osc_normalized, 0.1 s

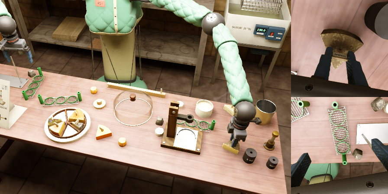R 608 -413 225, 0 0 -100, 0 -100 0, 110. L 953 705 54, 0 0 -100, 100 0 0, 26. Base. Camera 1754 325 1093, -72 -4 -69, -6 100 1

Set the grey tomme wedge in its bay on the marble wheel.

[0.000, 0.000, 0.000, 0.000, 0.000, 0.000, -1.00, 0.000, 0.000, 0.055, 0.000, 0.000, 0.000, 0.57, 0.000, 0.000, 0.000]
